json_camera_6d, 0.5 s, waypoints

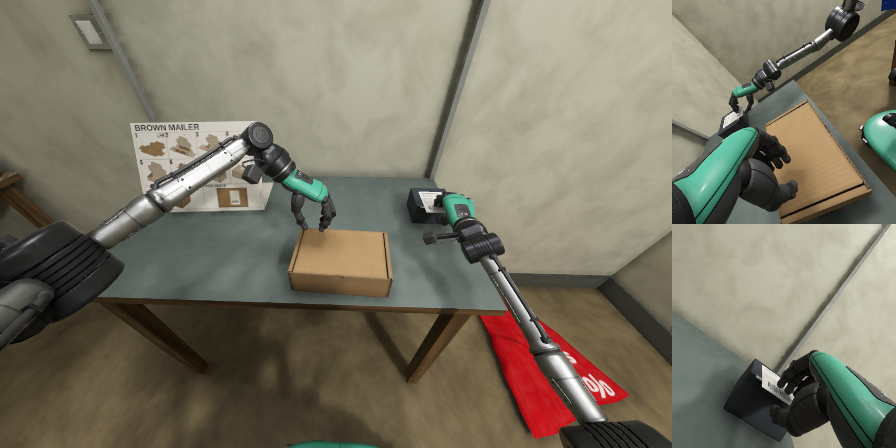R 312 -41 684, 5 6 100, 4 -100 6, 24, tips 16 26 124, 21 66 125, 4 64 125, -12 65 122, -27 67 109. L -55 3 540, -1 80 60, -100 -1 -1, 25, tips 15 -27 124, 21 -67 125, 4 -67 125, -12 -67 121, -27 -69 110. Base. Camera 1299, -1 -75 -66
{"right": {"position": [0.312, -0.041, 0.684], "rotation": [-0.998, -0.033, 0.051, 0.036, -0.998, 0.058], "gripper": 0.024, "thumb": [0.016, 0.026, 0.124], "index": [0.021, 0.066, 0.125], "middle": [0.004, 0.064, 0.125], "ring": [-0.012, 0.065, 0.122], "little": [-0.027, 0.067, 0.109]}, "left": {"position": [-0.055, 0.003, 0.540], "rotation": [0.001, 0.596, -0.803, -1.000, -0.008, -0.008], "gripper": 0.025, "thumb": [0.015, -0.027, 0.124], "index": [0.021, -0.067, 0.125], "middle": [0.004, -0.067, 0.125], "ring": [-0.012, -0.067, 0.121], "little": [-0.027, -0.069, 0.110]}, "base": [0.000, 0.000, 0.000]}

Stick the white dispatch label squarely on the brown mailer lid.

{"right": {"position": [0.313, -0.042, 0.686], "rotation": [-0.998, -0.034, 0.052, 0.037, -0.998, 0.056], "gripper": 0.010, "thumb": [0.015, 0.033, 0.124], "index": [0.021, 0.058, 0.125], "middle": [0.004, 0.056, 0.125], "ring": [-0.012, 0.055, 0.122], "little": [-0.027, 0.057, 0.109]}, "left": {"position": [-0.055, 0.004, 0.539], "rotation": [0.001, 0.596, -0.803, -1.000, -0.008, -0.008], "gripper": 0.025, "thumb": [0.015, -0.027, 0.124], "index": [0.021, -0.067, 0.125], "middle": [0.004, -0.067, 0.125], "ring": [-0.012, -0.067, 0.121], "little": [-0.027, -0.069, 0.110]}, "base": [0.000, 0.000, 0.000]}
